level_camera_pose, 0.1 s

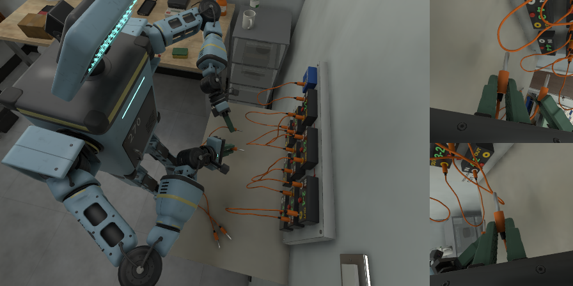R 63 718 362, 66 59 48, -15 72 -68, 13. L 75 753 474, 43 59 -68, 6 -77 -63, 13. Base. Camera 896, 0 88 47, 100 0 0
R516680340566559548485572432013 L519688369543559432506423437013 B500500500

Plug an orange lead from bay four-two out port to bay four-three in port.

R518691347566556550486575435000 L524692374549552430491423436000
